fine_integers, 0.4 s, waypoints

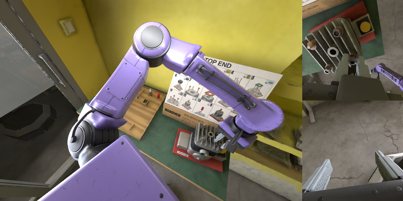R -101 -287 486, -82 0 -57, 0 100 0, 94. L 421 -17 1033, 0 0 -100, -17 -98 0, 21. Base. Head 48 50. Camera 102 57 1488, 43 47 -77, 74 -68 0
-10064,-28677,48622,15,-21774,-17,9400,42149,-1657,103290,-31281,2724,-15,2087,0,0,0,8293,8719

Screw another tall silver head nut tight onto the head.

-10044,-28675,48628,1,-21828,10,9400,42086,-1576,103258,-29901,-9576,-4,2087,-1,-13,-12,8169,8671
